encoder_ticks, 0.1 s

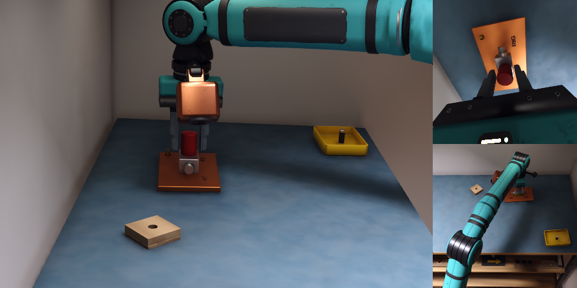R joints 31 37 58 0 85 -122, 874 -486 862, 0 0 -100, -100 -2 0, 40. Camera 950 759 1278, -10 -94 -32, -100 9 4
2400,2467,2703,2051,3016,657,40

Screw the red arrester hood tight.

2401,2466,2704,2052,3017,655,0
